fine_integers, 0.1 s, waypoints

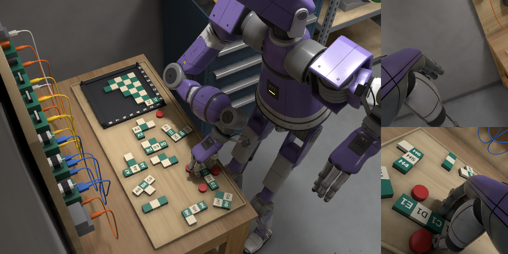R 325 -10 23, 2 -1 -100, 98 -20 2, 34, tips 15 22 125, 24 71 125, 7 72 125, -10 40 66. L 302 385 433, 0 0 -100, -100 0 0, 96, tips 15 12 123, 21 -106 124, 4 -106 125, -13 -107 122. Base. Camera 914 570 1260, -42 -47 -77, -76 65 2
32513,-1036,2280,24141,19791,214,3425,1524,2224,12458,2381,7143,12541,658,7155,12490,-1000,4023,6645,30150,38458,43339,22201,-22199,0,9600,1504,1200,12308,2109,-10567,12423,401,-10620,12530,-1253,-10691,12154,0,0,0

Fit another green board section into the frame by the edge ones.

32511,-1017,2221,24147,19794,242,3391,1533,2197,12462,2374,7077,12563,656,7162,12486,-979,3982,6509,30139,38493,43373,22217,-22209,2,9600,1501,1199,12308,2111,-10567,12423,401,-10620,12530,-1255,-10691,12154,25,-21,-4
